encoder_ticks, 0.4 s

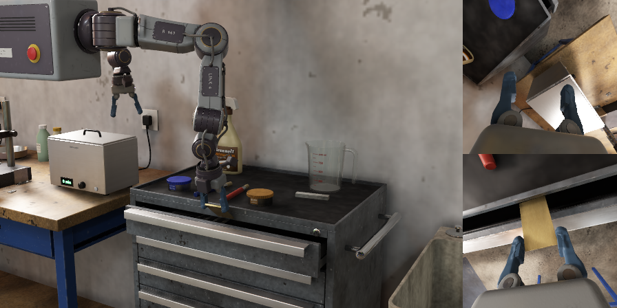R joints 88 58 -21 99 -36 15 115, 146 -468 139, 24 0 -97, 1 -100 0, 49. L joints 116 -3 56 105 42 -16 54, 312 -18 339, -2 -13 -99, -60 80 -9, 72. Torso joints 779. Base. Camera -1071 -1261 603, 83 51 -22, 52 -85 0
3048,2712,1810,3173,1642,2223,3356,49,3367,2019,2687,3242,2529,1870,2666,72,779,0,0,2048

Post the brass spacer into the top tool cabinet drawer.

2909,2678,1981,3043,1711,2201,3437,40,3364,2018,2685,3241,2527,1871,2665,72,780,0,0,2048
